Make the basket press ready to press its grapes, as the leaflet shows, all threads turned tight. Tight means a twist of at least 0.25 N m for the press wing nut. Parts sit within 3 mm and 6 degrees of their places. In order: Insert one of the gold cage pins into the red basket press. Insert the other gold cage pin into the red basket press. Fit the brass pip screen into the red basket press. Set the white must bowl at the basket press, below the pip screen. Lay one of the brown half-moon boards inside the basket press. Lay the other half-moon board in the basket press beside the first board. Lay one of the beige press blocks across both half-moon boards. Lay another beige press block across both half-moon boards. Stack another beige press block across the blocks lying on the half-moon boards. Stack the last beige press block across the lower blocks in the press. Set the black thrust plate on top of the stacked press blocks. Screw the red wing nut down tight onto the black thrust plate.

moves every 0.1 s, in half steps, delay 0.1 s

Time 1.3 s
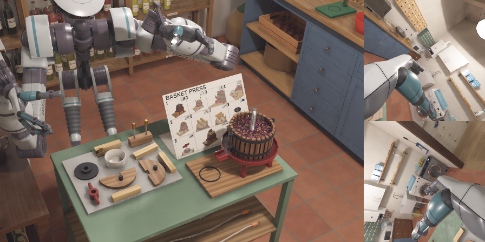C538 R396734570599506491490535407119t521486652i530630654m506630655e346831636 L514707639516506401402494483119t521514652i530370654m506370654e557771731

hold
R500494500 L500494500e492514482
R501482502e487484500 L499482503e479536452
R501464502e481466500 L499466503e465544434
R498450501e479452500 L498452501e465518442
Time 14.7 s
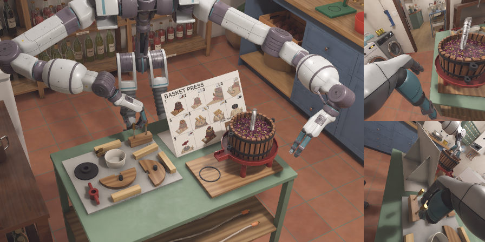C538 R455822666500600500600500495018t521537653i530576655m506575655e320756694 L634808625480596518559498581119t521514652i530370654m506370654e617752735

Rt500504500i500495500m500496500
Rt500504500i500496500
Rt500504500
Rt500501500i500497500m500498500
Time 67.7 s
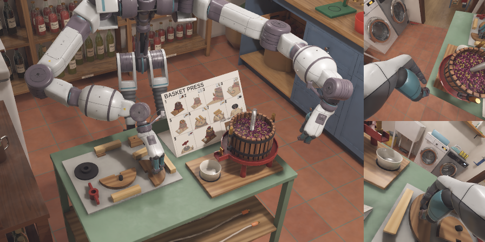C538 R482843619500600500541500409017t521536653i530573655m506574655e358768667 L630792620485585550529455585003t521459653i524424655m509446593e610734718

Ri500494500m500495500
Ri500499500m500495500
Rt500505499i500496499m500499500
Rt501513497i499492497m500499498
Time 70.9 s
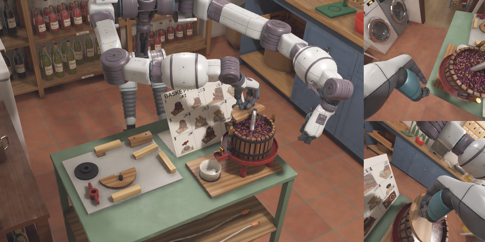C538 R577784653503600501585497553007t521540653i530569655m506565653e442737650 L631793620485585550529455585003t521459653i524424655m509446593e610734718

R505516488e509508503
hold
hold
hold
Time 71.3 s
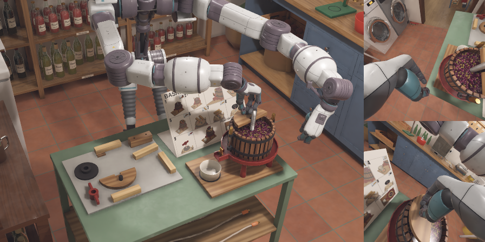C538 R578787651503600500584497554007t522540653i530569655m506565653e445740652 L630792620485585550529455585003t521459653i524424655m509446593e610734718

R503502495501510502500
R506502492503518501500
R506506492503518501500
R505510494503514501500
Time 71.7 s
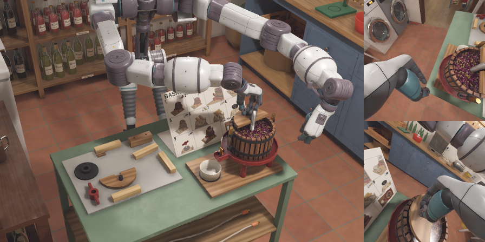C538 R579787650502600501588497547007t522540653i530569655m506565653e445739652 L630792620485585550529455585003t521459653i524424655m509446593e610734718

R501512497
R500514500
R500518500
R501520502
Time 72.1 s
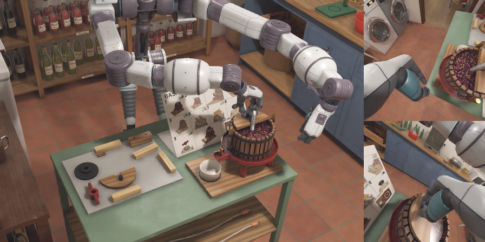C538 R579790649502600502590498543007t522540653i530569655m506565653e445740652 L630792620485585550529455585003t521459653i524424655m509446593e610734718

R499522503
R499522503e498508501
R498520501e498506501
R500514500e500504500
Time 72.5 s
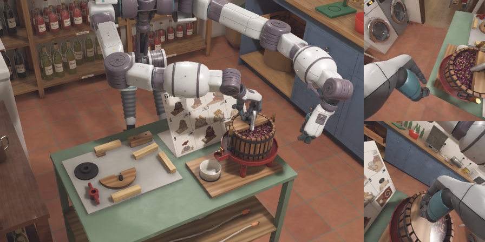C538 R579795650502600502590498543007t522540653i530569655m506565653e444743652 L630792620485585550529455585003t521459653i524424655m509446593e610734718

R500508500
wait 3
R500502500t502513496i499489495m500497498
R500504500t501504499i500496499m500499500
R500502500t500499500i500501500m500501500
hold
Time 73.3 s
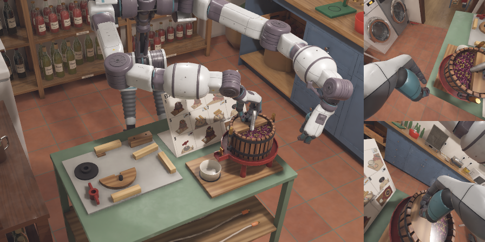C538 R579796650502600502590498544008t522539653i530569655m506565653e444743652 L630792620485585550529455585003t521459653i524424655m509446593e610734718

R500500500t500499500i500501500m500501500
R500496500t500499500m500501500
R499474503t500497500i500503500m500503500
R494452506t500494500i500510500m500509500
R469438508t500491500i500513499m500511500e467466487
